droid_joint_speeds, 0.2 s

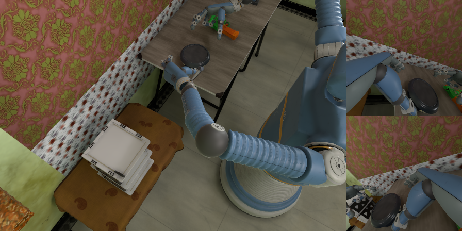R joints 150 60 -11 95 -137 37 121, 664 -500 462, 13 82 -56, 99 -14 2, 154, tips 26 -15 197, 41 165 199, 11 165 199, -18 65 107. L joints 112 15 49 98 -16 15 20, 712 -191 461, -10 -82 -57, -99 13 -2, 154, tips 27 16 197, 42 -165 199, 11 -165 199, -18 -64 106. Torso joints 103. Camera 460 731 1587, 15 -46 -87, -94 -33 1

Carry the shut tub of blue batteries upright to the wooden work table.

done
